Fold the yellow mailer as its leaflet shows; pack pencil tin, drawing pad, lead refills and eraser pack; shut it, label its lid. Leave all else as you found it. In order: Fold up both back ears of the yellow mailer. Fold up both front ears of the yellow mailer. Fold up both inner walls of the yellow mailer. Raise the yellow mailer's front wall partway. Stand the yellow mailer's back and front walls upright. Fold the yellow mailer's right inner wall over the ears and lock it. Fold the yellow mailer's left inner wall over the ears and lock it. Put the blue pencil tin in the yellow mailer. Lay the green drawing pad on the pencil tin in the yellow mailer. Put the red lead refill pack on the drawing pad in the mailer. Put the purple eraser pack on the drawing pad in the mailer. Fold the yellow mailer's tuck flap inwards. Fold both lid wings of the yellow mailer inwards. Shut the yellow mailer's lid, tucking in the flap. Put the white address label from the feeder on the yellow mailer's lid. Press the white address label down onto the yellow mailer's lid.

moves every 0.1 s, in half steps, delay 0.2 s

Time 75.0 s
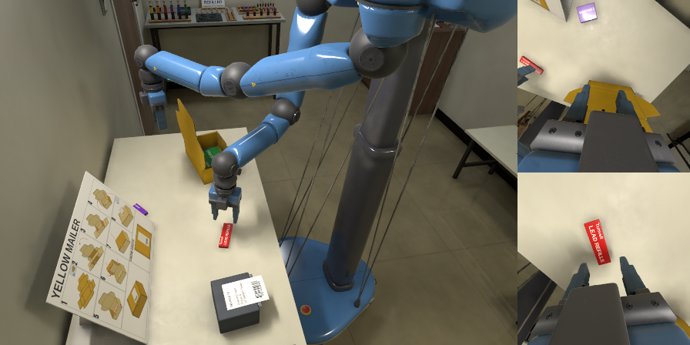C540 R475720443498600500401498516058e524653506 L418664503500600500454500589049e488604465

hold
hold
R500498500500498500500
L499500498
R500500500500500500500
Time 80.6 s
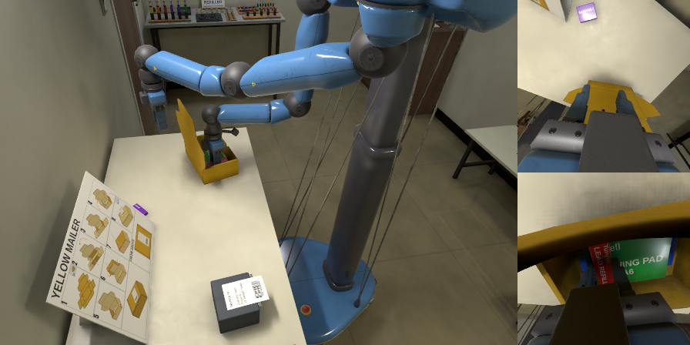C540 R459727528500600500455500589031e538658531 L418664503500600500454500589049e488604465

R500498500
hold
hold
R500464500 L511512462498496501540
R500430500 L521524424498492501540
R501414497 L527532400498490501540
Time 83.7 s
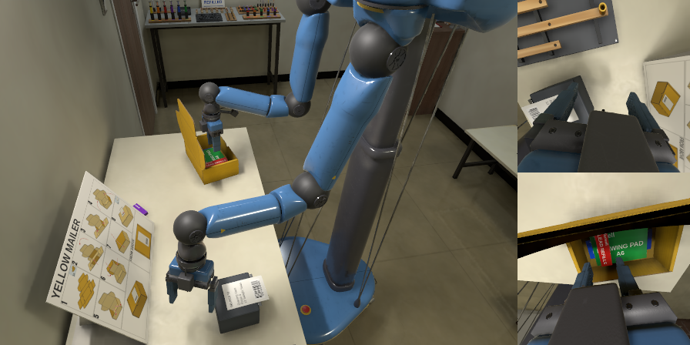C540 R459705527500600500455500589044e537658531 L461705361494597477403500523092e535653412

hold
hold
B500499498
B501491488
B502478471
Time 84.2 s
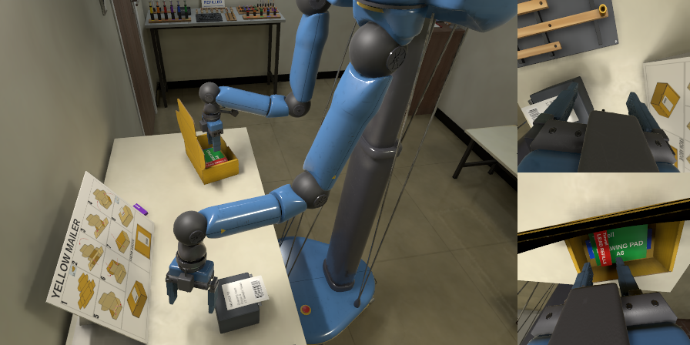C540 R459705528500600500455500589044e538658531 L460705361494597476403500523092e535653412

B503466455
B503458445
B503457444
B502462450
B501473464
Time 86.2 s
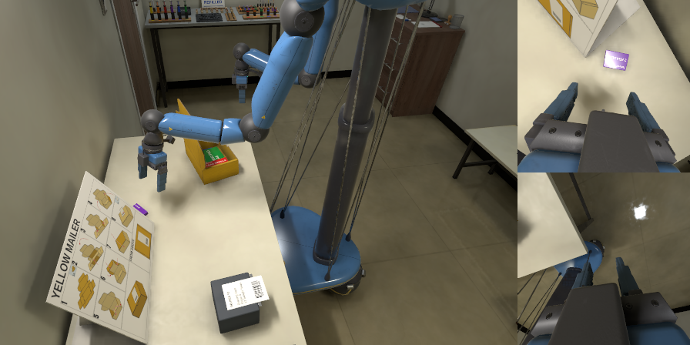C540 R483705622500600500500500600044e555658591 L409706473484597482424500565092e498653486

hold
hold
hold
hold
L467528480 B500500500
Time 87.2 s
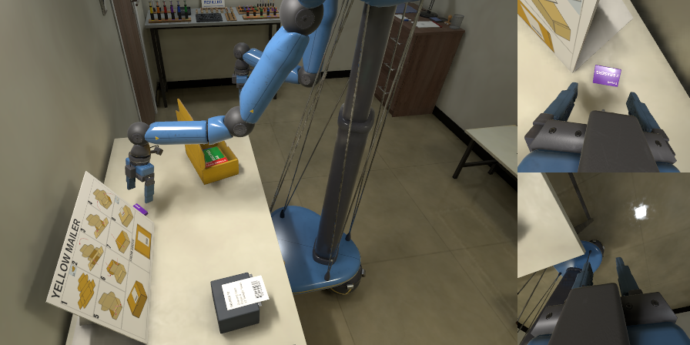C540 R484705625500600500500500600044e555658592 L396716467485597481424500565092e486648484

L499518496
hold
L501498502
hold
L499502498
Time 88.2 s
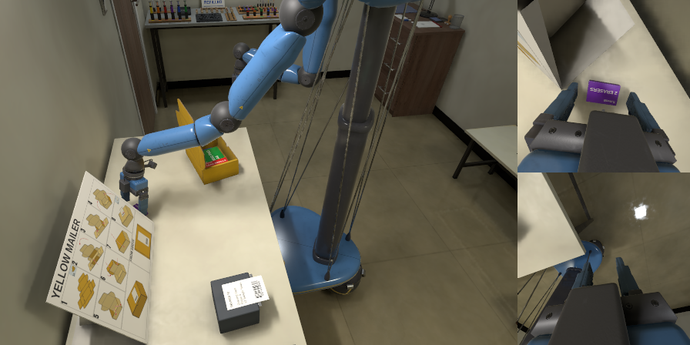C540 R483705624500600500500500600044e555658592 L392726463484597481424500565092e477643482

L498524501
L500514500
L502504499
hold
L502498499500500500471
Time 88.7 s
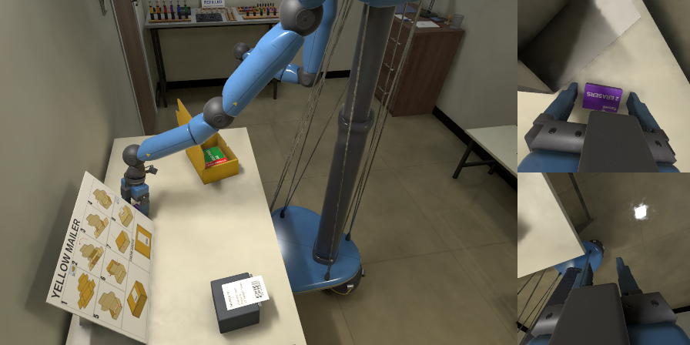C540 R483705624500600500500500600044e555658592 L392733463485597481423500564092e471639481

hold
L500500500
hold
hold
hold
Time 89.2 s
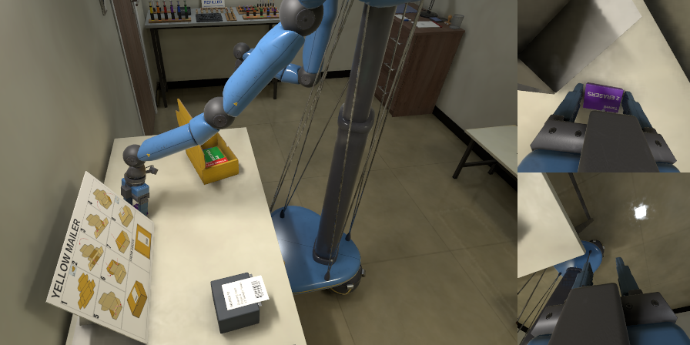C540 R483705624500600500500500600044e555658592 L392733463485597481423500564066e472639481

hold
L500490500
L500476500
L501456502
L500442500
L502458499
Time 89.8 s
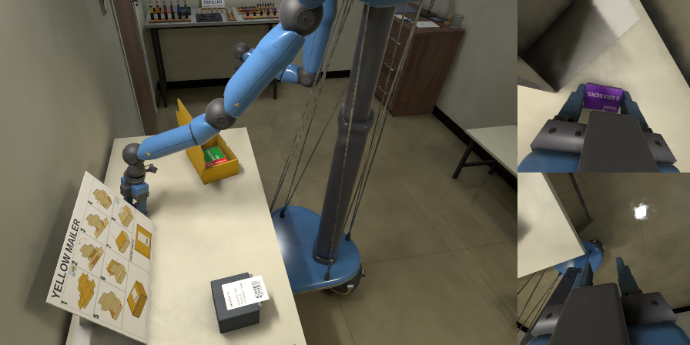C540 R483705624500600500500500600044e555658592 L392730463484597481423500564065e473640481

hold
hold
hold
hold
hold
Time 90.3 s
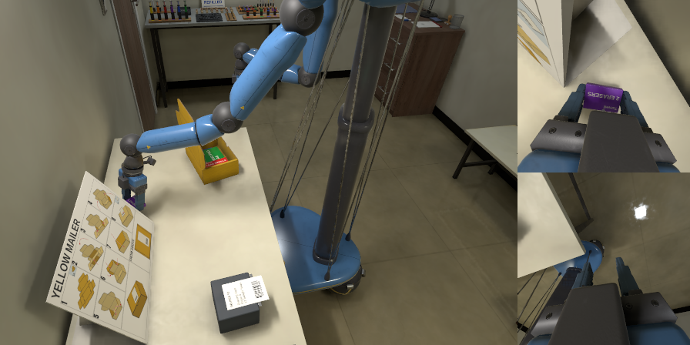C540 R484705624500600500500500600044e555658592 L392722463484597481423500564065e477643482

L509456531501502502500
L520416559501504502500
L526402569500506504500
L527402571500508506500
L528406570502510510500
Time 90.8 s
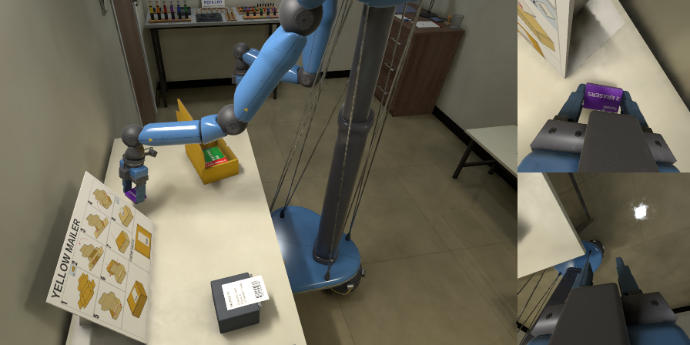C540 R483705624500600500500500600044e555658592 L394713469483597482424499565065e483647484

L528408570502512512500
L529410572502516512500
L532410574501518515500
L535412577502520516500
L538414580503522518500
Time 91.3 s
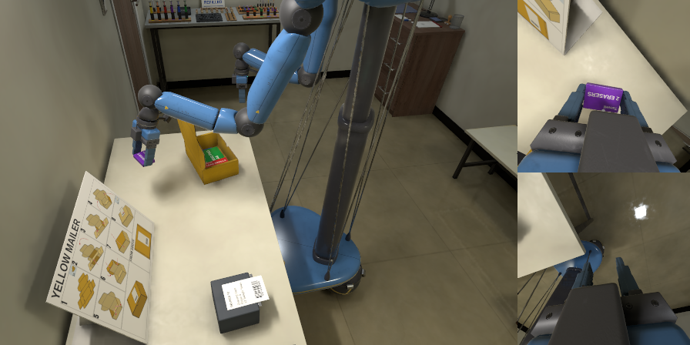C540 R483705624500600500500500600044e555658592 L401687489472595486432491573065e495652490

L541418581501524519500
L543422582498524518500
L547430587498526518500
L549438591497530516500
L555450595494530513500
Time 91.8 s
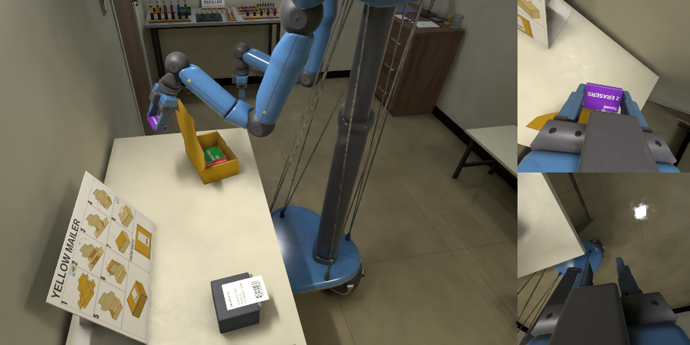C540 R484705624500600500500500600044e555658592 L412664510454588494451480585065e504655494

L556462599493530509500
L555482595490528502500
L551500590490526495500
L544522584489524487500
L537544576487522481500
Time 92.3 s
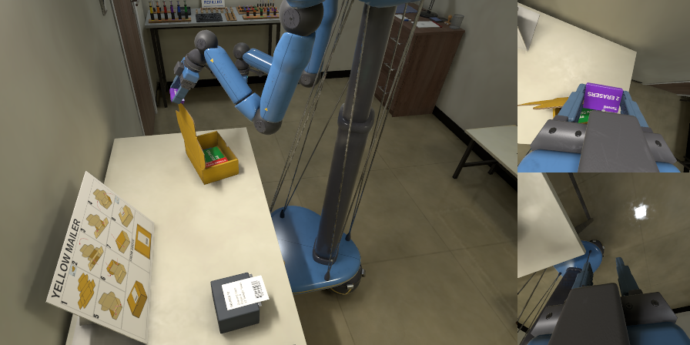C540 R484705624500600500500500600044e555658592 L427652536444583503478482596065e509656500

L531568572487522477500
L525586567489524476500
L517600558491522476500
L510608550493522477500
L503610542496522482500
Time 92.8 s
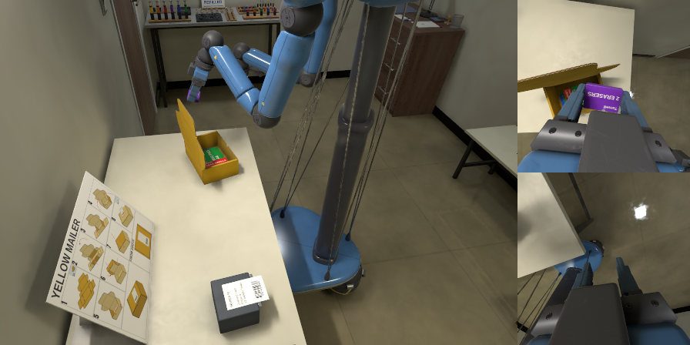C540 R483705624500600500500500600044e555658592 L437667557460592503498496600065e509654506

L499612537498520488500
L497610531501520491500
L495598526502518495500
L497558514501512497500
L499518503
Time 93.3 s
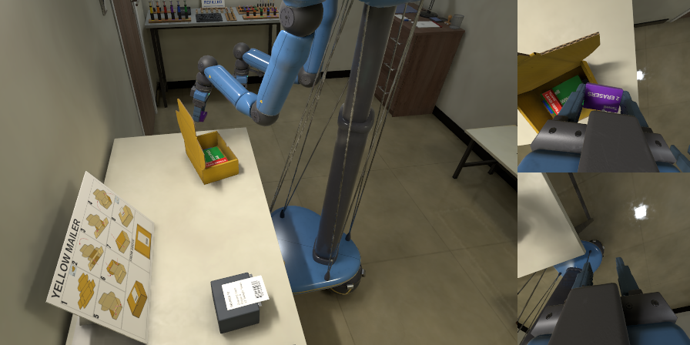C540 R483705624500600500500500600044e555658592 L439697568475597504518500598065e507653508

hold
hold
hold
B499496506
B498489517
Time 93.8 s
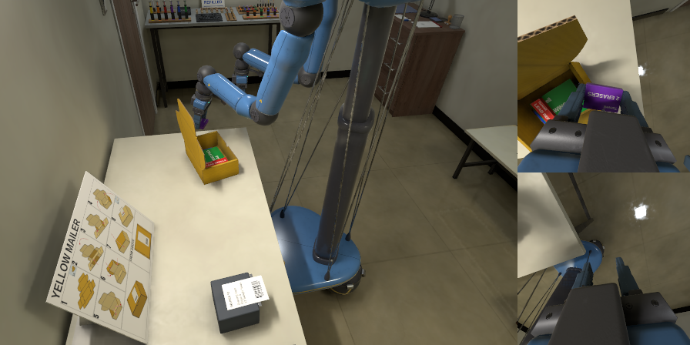C540 R484705624500600500500500600044e555658592 L438705570477597506523500597065e507653509

B496480529
L502498506 B495473540
B494467549
B493462557
B492457565
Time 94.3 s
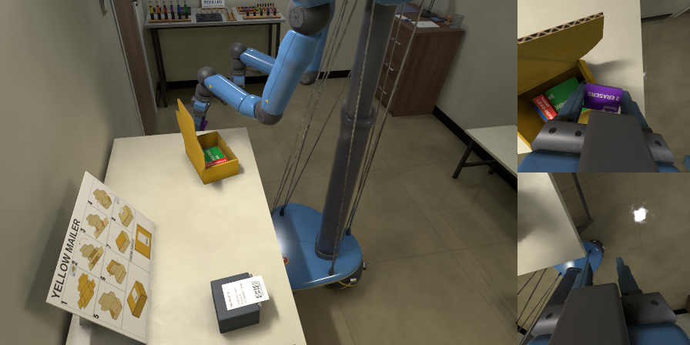C540 R479705624500600500492500600044e554658598 L439705566477597504515499599065e513653511

B492454570
B493452573
B493452574
B493452574
B492454571
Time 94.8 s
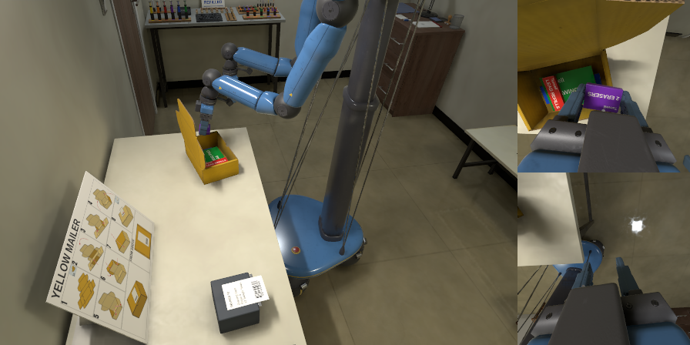C540 R469705623500600500467500594044e548658616 L444705557476597498490500599065e529653522

L499500498 B493457566
B493461559
B494466552
B495473542
B496480531
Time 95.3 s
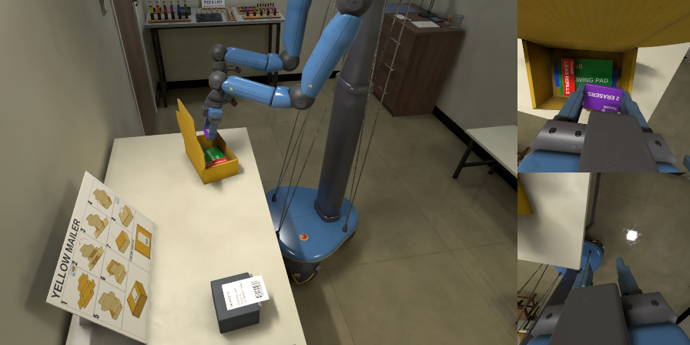C540 R458705619500600500444500583044e536658632 L451705548478597492464500593065e543653537

B497487520
B499495509
hold
hold
hold
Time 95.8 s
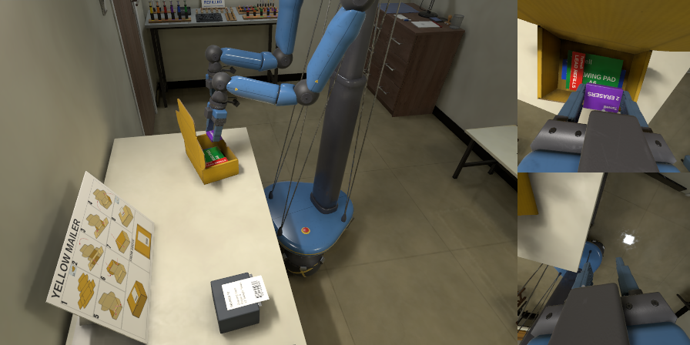C540 R454705616500600500435501576044e530658638 L455705545479597489454500589065e547653543

hold
hold
L478516500
L459538494
L470570494
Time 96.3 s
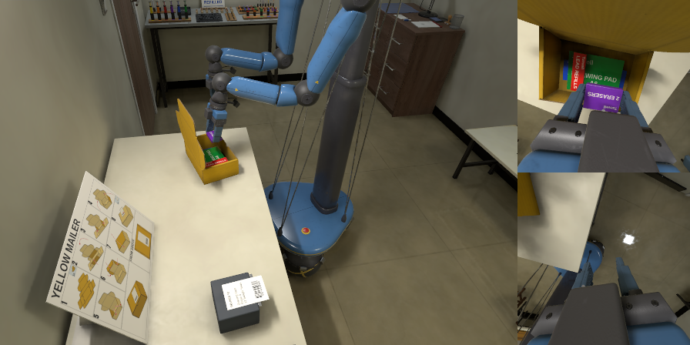C540 R454705616500600500435500576044e530658638 L455705545479597489454500589065e547653543

L490592497
L500578500
L503550501
L503522501
L503504501498500501513
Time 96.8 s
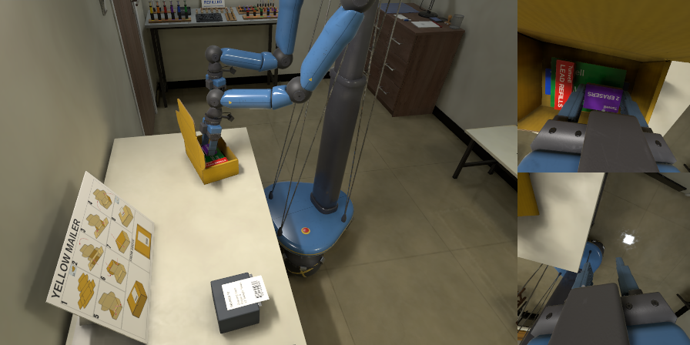C540 R454705616500600500435500576044e530658638 L449723544479597489454500589065e539650543

L500500500
hold
hold
hold
hold
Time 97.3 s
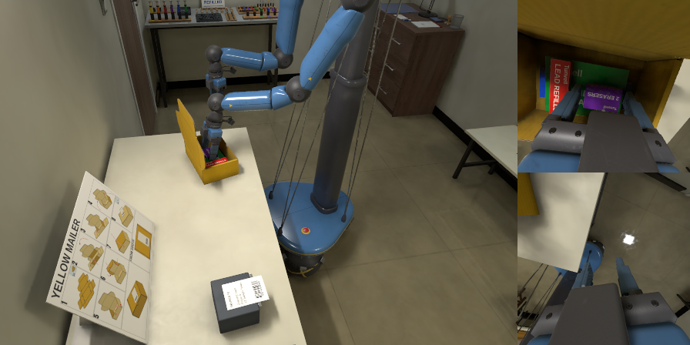C540 R454705616500600500435500576044e530658638 L449726544479597489454500589078e539650544

hold
R501466461499482509511 L500446500
R498434420500466517500 L501396497501504502500
R492426405500458522500 L505404490502518506500
R484428406498458522500 L510434475505534509460
R477432404498458522500 L516436451507550514460
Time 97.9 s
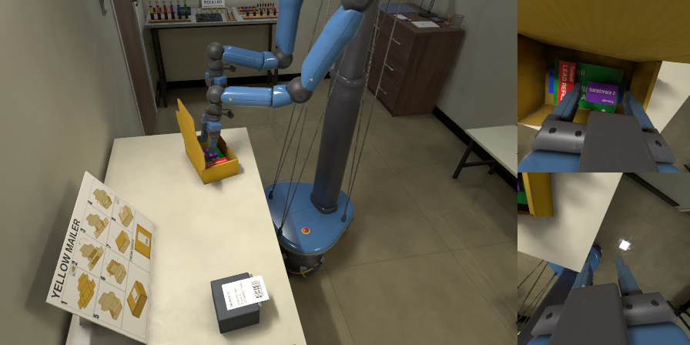C540 R454698607494600499426496567047e529658637 L449715544478597489456500590078e541651543

R472436402498460522500 L521424430507562519460
R469438400499464520500 L527420417508566521500
R468440403501466519500 L529420412508564521465
R465442402500468517500 L530424408507564519500
R465444402502470516500 L528430404507564519500
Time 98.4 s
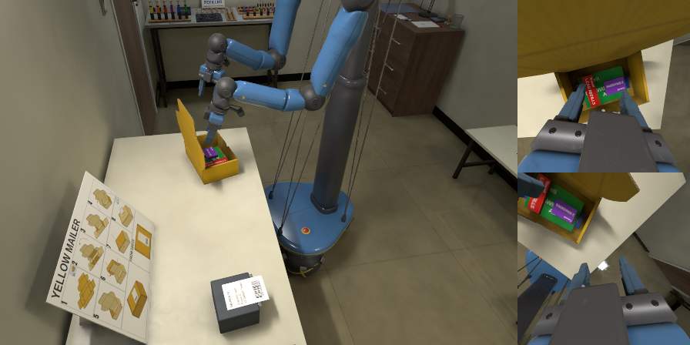C540 R447679581474596493409478535055e520657628 L454694529463593510503491600057e553655536

R463446401503470514500 L524442399507564519500
R462450399504472511500 L520456399505564519500
R464452398506474511500 L509478411504558518500
R467454395507472508500 L498500426504552516500
R468458392508472505500 L486520439503546514500
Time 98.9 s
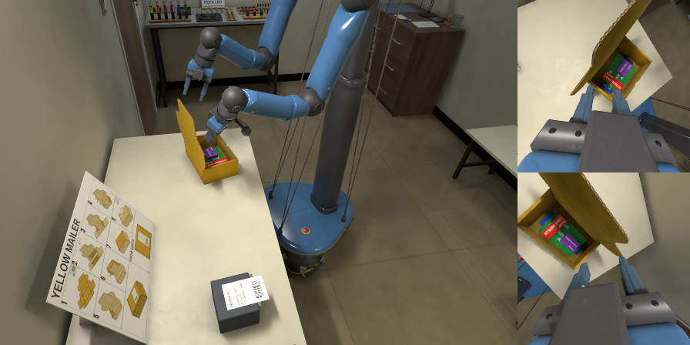C540 R437664553464592486407465506055e506649610 L461677503462583540562491578036e547651521

R472466395510472505500 L478534453502540512500
R480482407510470503500 L481534477501528508500
R491498420508470504500 L489526498500514504500
R503514439506470504500 L496514508
R514524456504470505500
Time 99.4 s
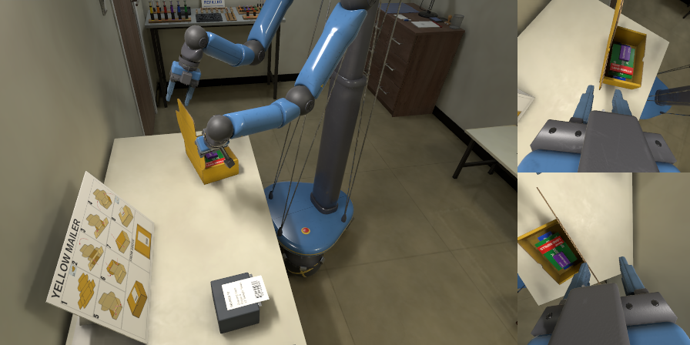C540 R428655524464592485411461477055e495633590 L457682488472577557588497547036e535640505

R512518476501482504500 L501498502498500501500
R506508493501494502500
L500500500
hold
R498502501 L499504503
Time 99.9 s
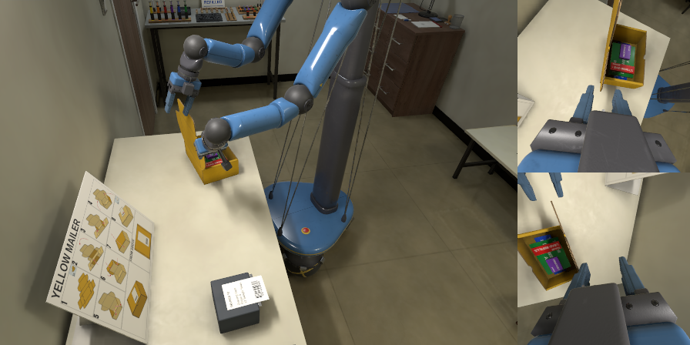C540 R430658513464591482419460458055e495630585 L456684489473578557589499545036e534640505

R499512503 L492518514500502500500
R499524503 L485536527500506500500
R499530503 L480544533498506501500
R499528503 L481542530498506501500
R499518503 L490524519
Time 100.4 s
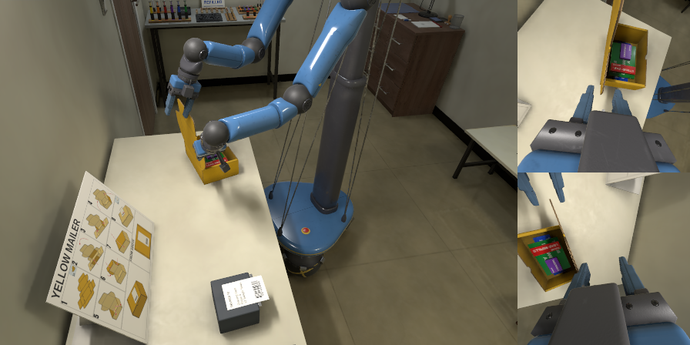C540 R429662514464591482419460458055e496631586 L454688491474578558590498543036e533640506

L496506506
hold
L500500500500500500464
R498510501
hold
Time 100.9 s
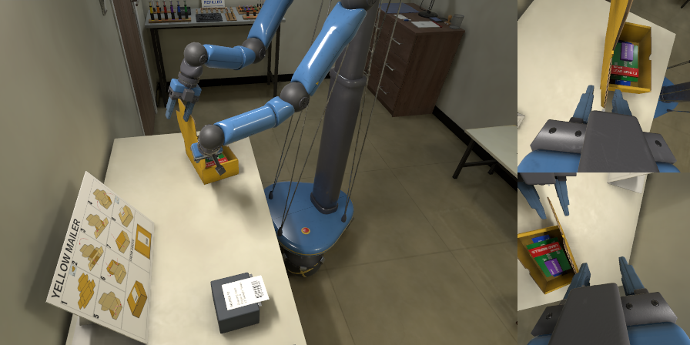C540 R429664514464592482418460459055e496631587 L452694496475578558591499541036e531639508

hold
hold
hold
hold
hold
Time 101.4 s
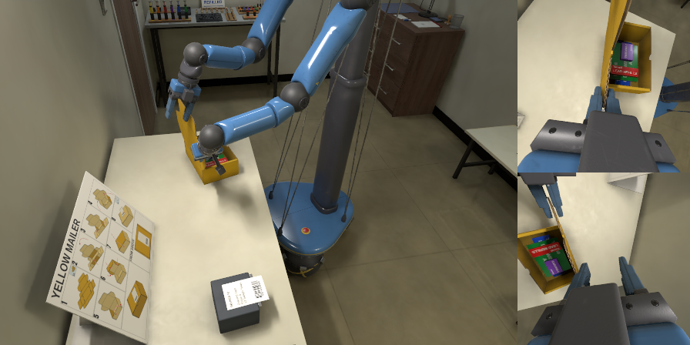C540 R429664514464592482418460458055e496631586 L452694496475578558591499541007e531639508

R503508503 L500500500499500503500
R519504512 L508502504494500513500
R538498522 L515502507489500521500
R548498527 L521502509488500526500
R551500528 L521504509488500526500
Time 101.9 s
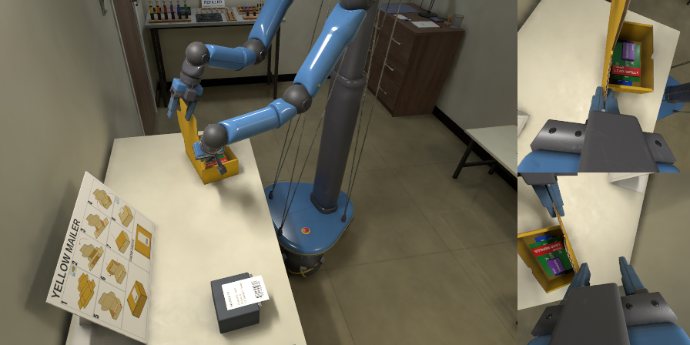C540 R432664515464592482418460458055e497632587 L453694496470578555591507541006e534642509

R550506526500500500500 L512502508493500515500
R550512524501500497500 L503502503498500505500
R545520524502500495500
R540530521504500492500
R535542519507500489500
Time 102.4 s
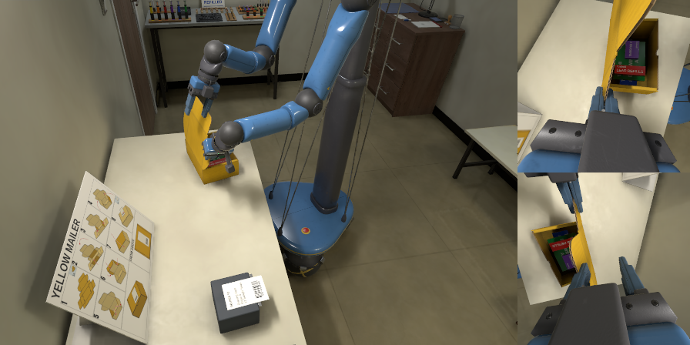C540 R446666522465592482418460459055e506641594 L456694498459576550589523539006e545649516

R527552515508500488500
R512560508508500488500
R499560503508500488494
R489558498507500489500
R483558496505500492500
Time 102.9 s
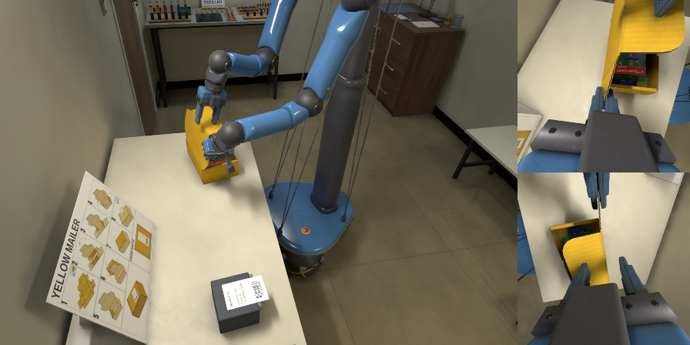C540 R452678525473595486415470457055e509645598 L456695498458576550589523539006e545649516

R485554495504500494500
R487546494502500495468
R487528494
R487510494
R490502495
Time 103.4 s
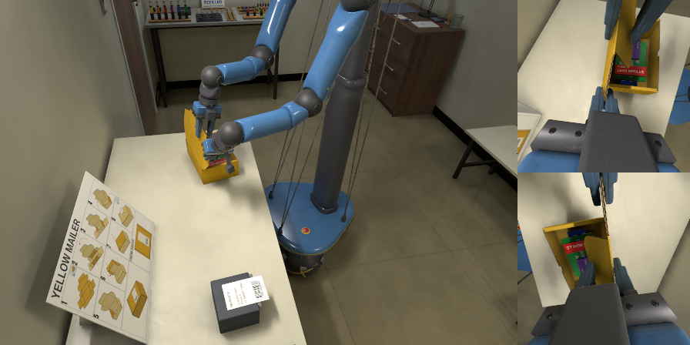C540 R449690524480598490413478457028e505642596 L456695498459576550589523540006e545649516

R490502495501498502497
R492502496
R497502499500500500500
hold
hold
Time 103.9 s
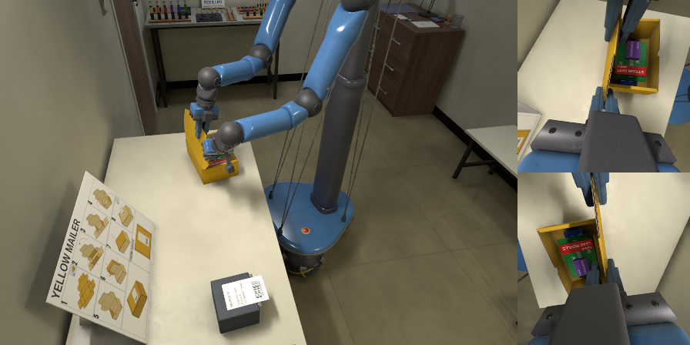C540 R447690523480597490413478456015e504640594 L456695498459576550589522540006e545649516

hold
hold
R500500500
hold
hold
hold
hold
R500500500500500500535
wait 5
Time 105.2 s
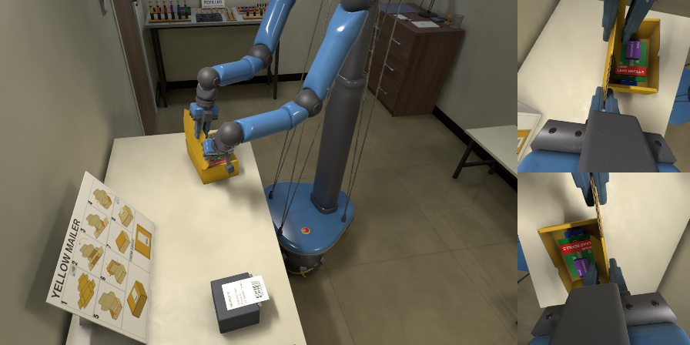C540 R447690523481598490413478457029e504640594 L456694498459576550589523540006e545649516

hold
hold
R505498502
R518492508
R532476516
R535446519497500499500
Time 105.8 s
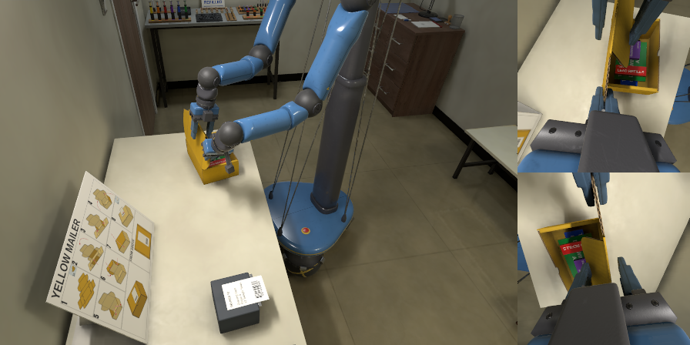C540 R447690523480598490413478456050e504641594 L456694498459576550589522540006e545649516

R523428528490498495500
R494444551479496491500
R464468575473496485486
R450482583470494481500
R443492583468494482500
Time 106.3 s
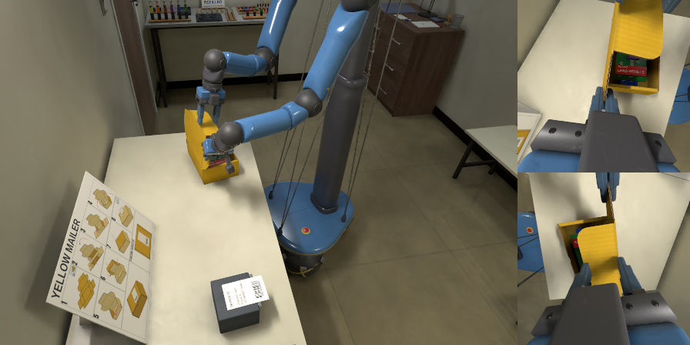C540 R453677531484597482413477457050e507646602 L456694498459576550589522540006e545649516

R443502581468496484500
R445510580471496485500
R443518581472494487500
R442528584472494489500
R439534587473494491500
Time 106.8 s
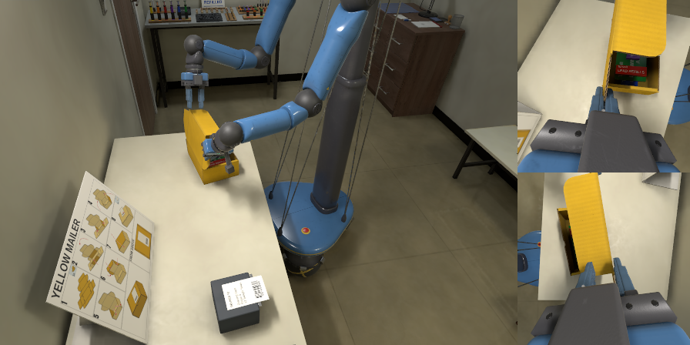C540 R438676554500588453411479459036e503651620 L456694498459576550589522540006e545649516

R445534576478496493500
R469526537488498496500
R493522498
R505530474500500500500
R509538462 L500502500501500502500
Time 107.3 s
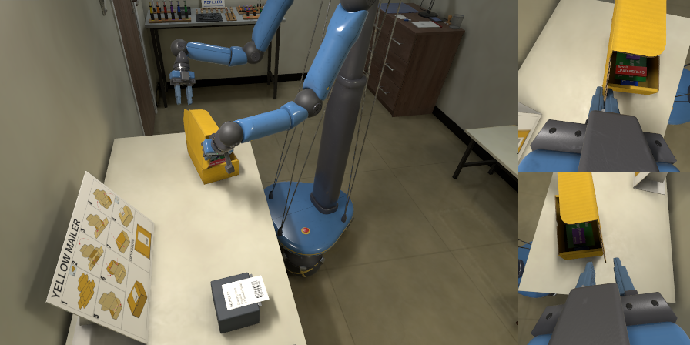C540 R424684573510576435411477460036e496649630 L456694498459576550589522540006e545649516

R509542460
R505538468500500500464
R502522482
hold
L500502500501498502500
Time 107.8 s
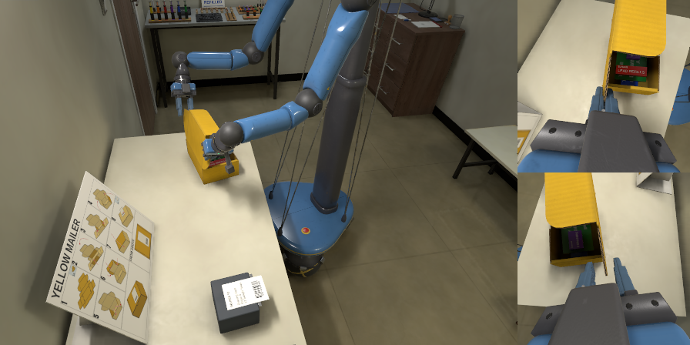C540 R426694565510575435411477460036e496649627 L456694498458576550589523540006e545649516

hold
hold
R503500501500506500500 L501502502503494501500
R508502504495526498500 L508504505506474504500
R517504504490544495500 L514506510510454505500
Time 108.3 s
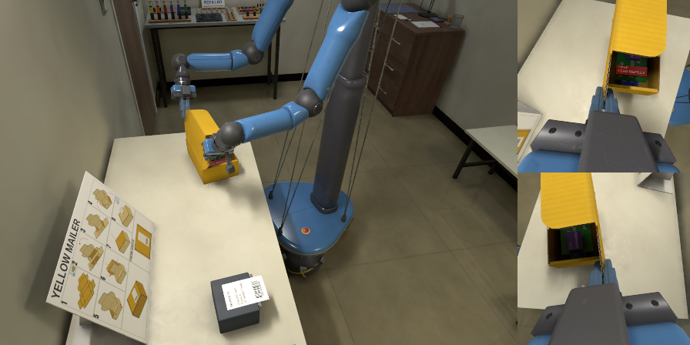C540 R426695564510575435411477460006e496649627 L456694498458576550589523540006e545649516

R521504505490550495500 L518508515513446506500
R522504502490550495500 L516508515513446506500
R521504499490550495500 L513508517511446507500
R519506495490552495500 L509506518510446505500
R519506493490552495500 L508506521512446504500
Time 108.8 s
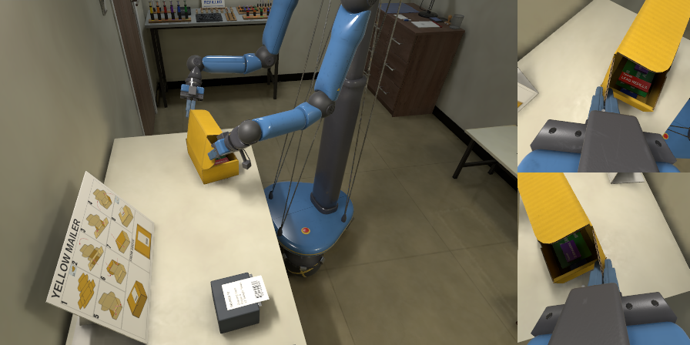C540 R430696565487570430402479496006e513656632 L460695500438570536565521573006e560656527

R520504490490550495500 L506508521513446506500
R519504489490550495500 L504506522511446507500
R517504489489550493500 L502508523512446504500
R517504487489548493500 L500508522512448504500
R514504486490546495500 L498508522510450505500
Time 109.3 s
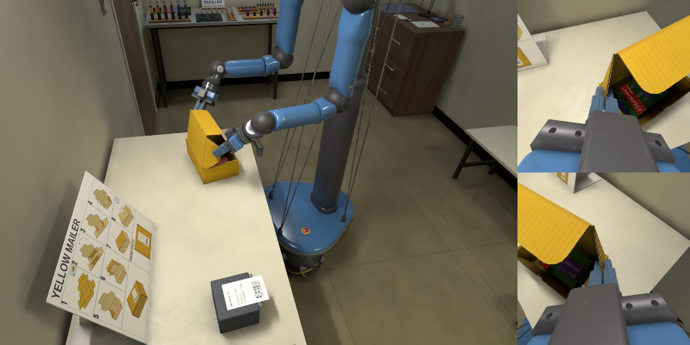C540 R435697564457565437412485545006e531658637 L462696505423564506520514597006e577658540

R513504484489544498500 L497508520509452507500
R513506484489542500500 L499510520507456512500
R514506486488540502500 L501514519504464518500
R515508488485536506500 L504518518501470521500
R513510489483532511500 L507520514500474523500
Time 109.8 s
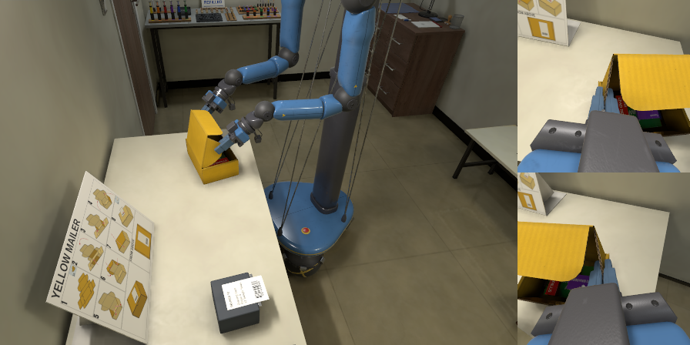C540 R439698561435561455439494579006e537658641 L462697511423559475473505596006e586658542

R514512493483524517500 L509522512496484525500
R516514496484516519500 L508524510494490524500
R513516501482510522500 L507526508493494522500
R512520504484504525500 L508526505491498521500
R512522504487500528500 L508526505491502521500
